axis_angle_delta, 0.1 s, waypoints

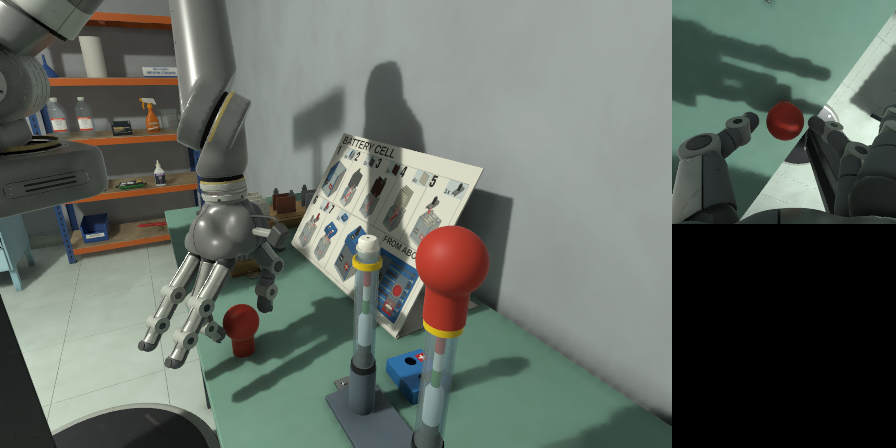R 153 -404 67, -3 -8 -100, -100 4 3, 67, tips 0 -47 176, 30 124 157, 0 44 178, -30 125 157. Base. Camera -170 -787 400, 77 52 -37, 56 -83 1

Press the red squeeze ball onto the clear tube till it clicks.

position: 0.0 0.0 -0.1; rotation: -0.85 -0.51 0.14 0.6; gripper: 6.5; thumb: 0.0 0.2 0.0; index: 0.0 0.0 0.0; middle: 0.0 -0.2 0.0; ring: 0.0 0.0 0.0
base: 0.0 0.0 0.0
